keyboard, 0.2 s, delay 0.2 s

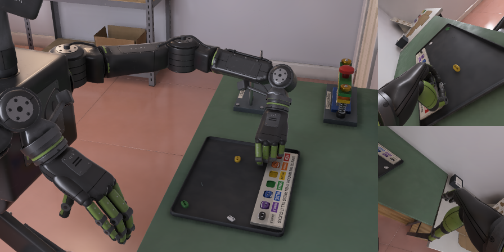R -152 577 657, 0 100 0, 94 0 -33, 96, tips 15 -12 123, 21 106 124, 4 106 125, -13 107 122, -28 104 102. L 197 786 1124, 0 100 -3, 33 2 94, 10, tips 17 -29 106, 18 -65 108, 6 -43 74, -10 -40 66, -22 -39 60. Base. Camera 789, 0 52 86, 100 0 0

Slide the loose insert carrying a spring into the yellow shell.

L> s1 e1
